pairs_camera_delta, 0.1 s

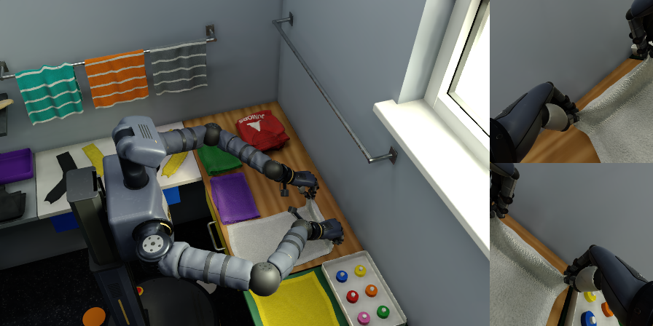R 322 273 1823, 26 57 78, 85 -51 9, 0, tips 15 40 125, 22 52 126, 4 52 126, -12 47 122, -27 49 109. L 263 130 1954, 29 63 72, -95 30 12, 0, tips 16 -37 125, 21 -52 126, 3 -50 126, -12 -47 122, -28 -49 109. Base. Camera 2397, -1 -69 -73

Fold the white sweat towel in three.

R: position x=-18 y=-2 z=-11 rotation rx=+2.0 ry=+2.7 rz=-2.9 thumb thumb_x=+5 thumb_y=+41 thumb_z=-24 index index_x=-4 index_y=-26 index_z=-13 middle middle_x=+1 middle_y=-12 middle_z=-7 ring ring_x=+0 ring_y=+0 ring_z=+0 little little_x=+0 little_y=+0 little_z=+0 | L: position x=-18 y=-1 z=-11 rotation rx=+0.7 ry=+3.1 rz=-3.0 thumb thumb_x=+5 thumb_y=-41 thumb_z=-23 index index_x=-2 index_y=+24 index_z=-12 middle middle_x=+2 middle_y=+14 middle_z=-8 ring ring_x=+0 ring_y=-1 ring_z=+0 little little_x=+0 little_y=-1 little_z=+0 | base forward=+0 left=+0 turn_left=+0.0
